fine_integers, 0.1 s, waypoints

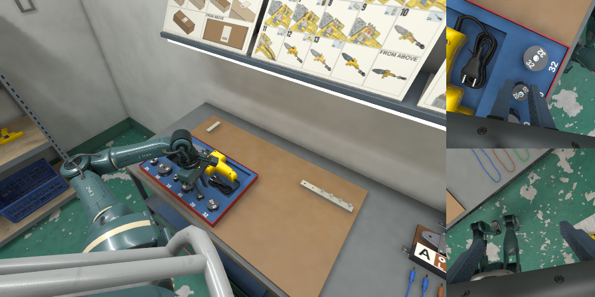R 381 -292 1159, 0 0 -100, 0 -100 0, 110. L 282 417 899, 13 -20 -97, -85 -53 -1, 24. Base. Camera 152 -43 1561, 30 64 -71, 89 -46 -4
38102,-29197,115889,-31413,3,-10,11000,28167,41682,89948,26404,-14559,3215,2358,0,0,0

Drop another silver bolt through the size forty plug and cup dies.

38153,-29206,115763,-31414,5,-4,11000,31712,39829,90948,26471,-14740,3224,2358,-10,23,-1
